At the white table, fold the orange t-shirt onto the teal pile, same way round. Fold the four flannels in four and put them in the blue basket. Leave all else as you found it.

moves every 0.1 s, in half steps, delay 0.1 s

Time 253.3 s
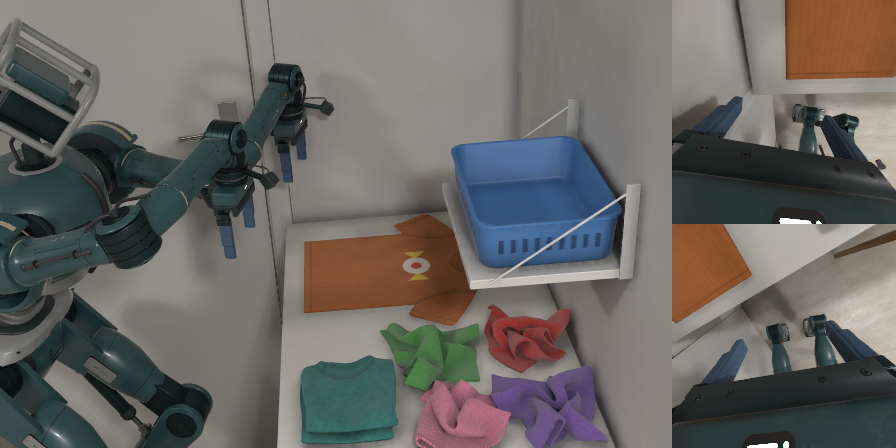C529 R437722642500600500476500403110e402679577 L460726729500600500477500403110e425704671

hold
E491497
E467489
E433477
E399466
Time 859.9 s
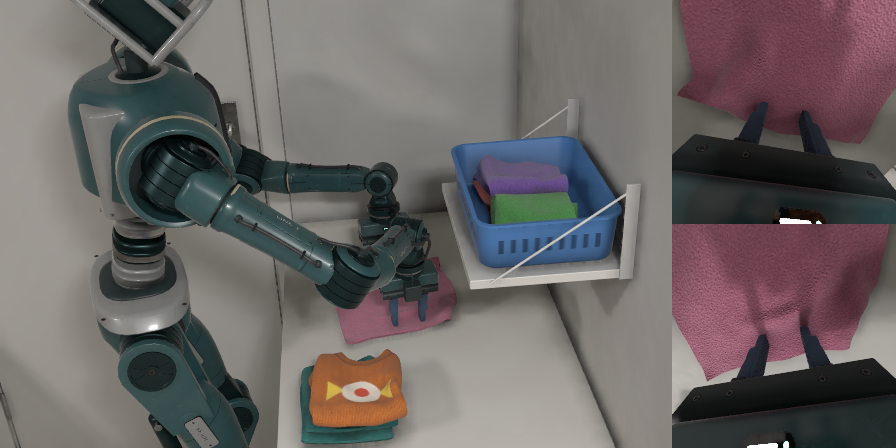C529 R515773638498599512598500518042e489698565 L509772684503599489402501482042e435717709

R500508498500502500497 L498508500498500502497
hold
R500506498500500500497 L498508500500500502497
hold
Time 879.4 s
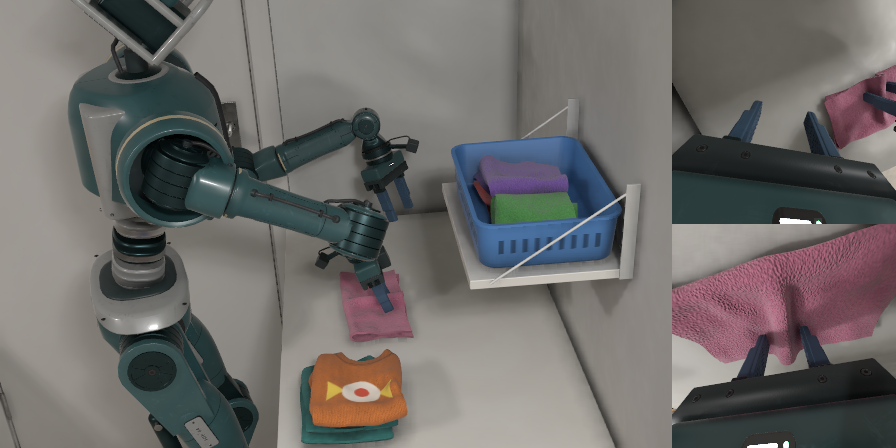C529 R506772654534594502493500600042e494689584 L519748707531593480445500417060e430718714

R498506498500500500497
hold
R500508498500500502497
hold
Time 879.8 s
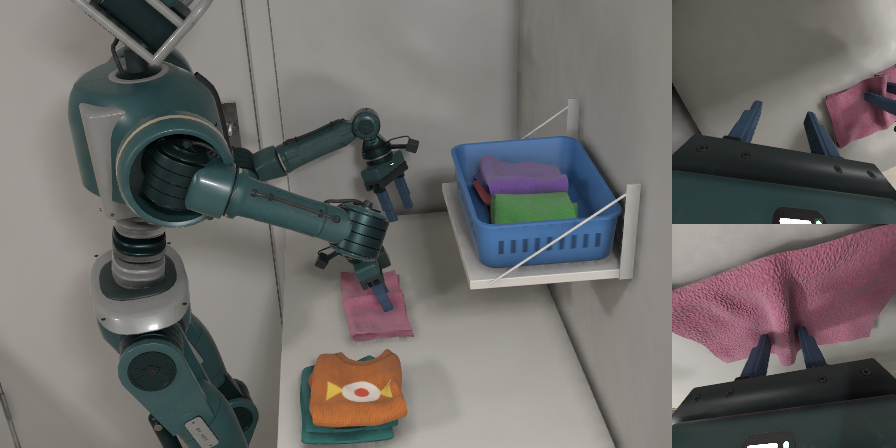C529 R506772654534594503493500600037e494689584 L519748707531593480445500417060e430718714

R500508498500502500497
hold
R498508500500500500497
hold
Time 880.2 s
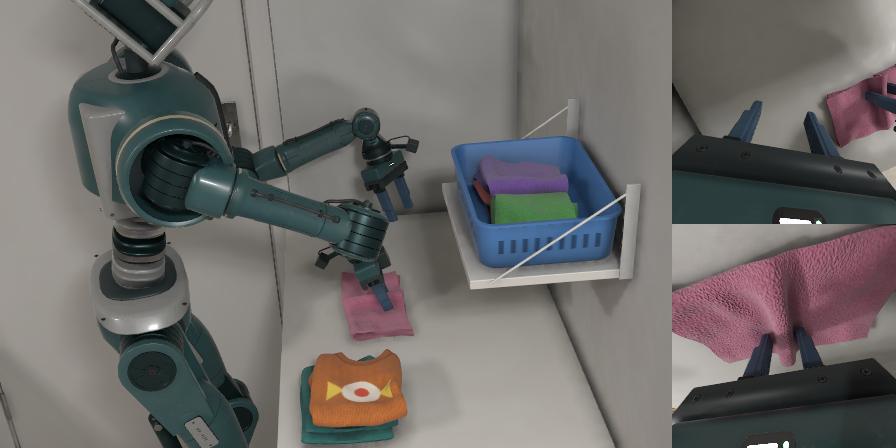C529 R506772654535594502493500600032e494689584 L519748707531593480445500417060e430718714

R498508498500500502497
hold
R500506498500500502497
hold
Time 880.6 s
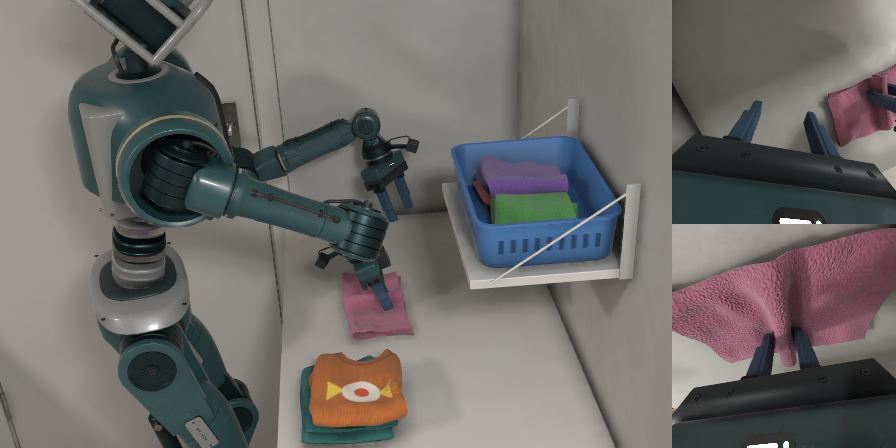C529 R506772654534594503493500600027e494689584 L519748707531593480445500417060e430718714

R500508500500500500497
hold
R498508498500500500497
hold
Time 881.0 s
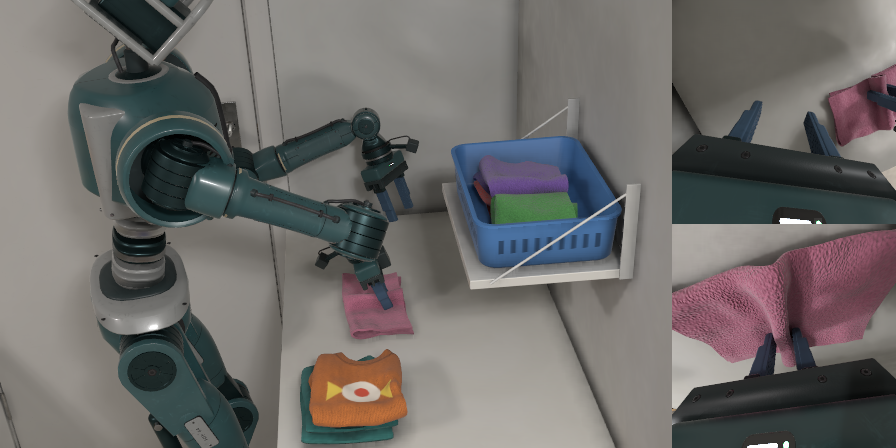C529 R506772654534594503493500600022e494689584 L519748707531593480445500417060e430718714

R498508498500500502497
hold
R500508498500500500497
hold
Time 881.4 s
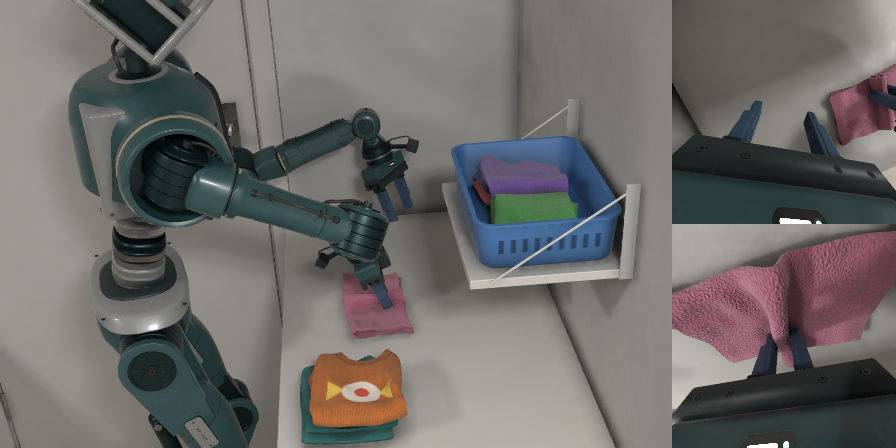C529 R506772654534594503493500600017e494689584 L519748707531593480445500417060e430718714

R498506498500500502497
R498508498
R500508500500500502497
hold
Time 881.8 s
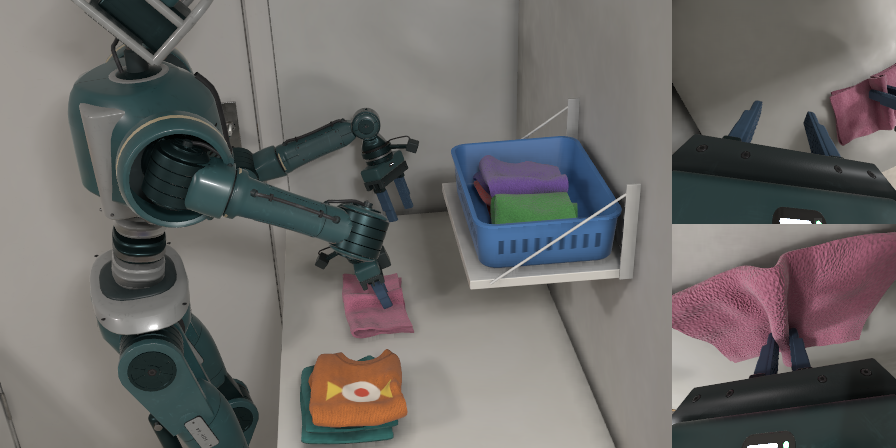C529 R506772654534594503493499600015e494689584 L519748707531593480445500417060e430718714

hold
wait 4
R498508498500500500493
R498508498500500500493
R500508498500500500494
